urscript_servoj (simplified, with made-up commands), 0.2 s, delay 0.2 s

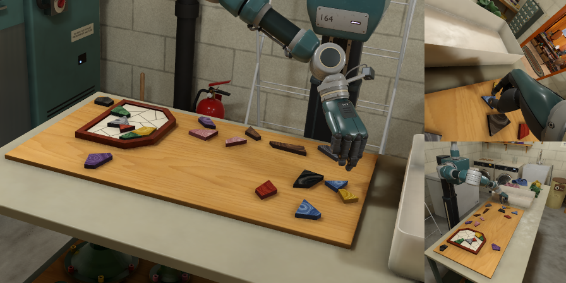R joints 96 14 -117 105 -130 42 -112, 484 139 69, 1 0 -100, 70 72 0, 1, tips 15 35 124, 16 57 125, 6 44 73, -10 40 65, -22 39 58. Torso joints 741. Base. Camera 1687 278 656, -85 -32 -43, -38 92 7
servoj([1.6782, 0.2458, -2.0504, 1.8244, -2.2615, 0.7290, -1.9570])
rq_move(253)
set_thumb([0.015, 0.035, 0.124])
set_index([0.016, 0.057, 0.125])
set_middle([0.006, 0.044, 0.073])
set_ring([-0.010, 0.040, 0.065])
set_little([-0.022, 0.039, 0.058])
set_torso([0.741])
set_base([0.000, 0.000, 0.0000])

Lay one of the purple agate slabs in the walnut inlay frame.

servoj([1.6609, 0.2769, -2.0171, 1.8941, -2.3353, 0.8924, -1.7629])
rq_move(255)
set_thumb([0.015, 0.041, 0.124])
set_index([0.017, 0.052, 0.125])
set_middle([0.006, 0.044, 0.074])
set_ring([-0.010, 0.040, 0.066])
set_little([-0.021, 0.039, 0.059])
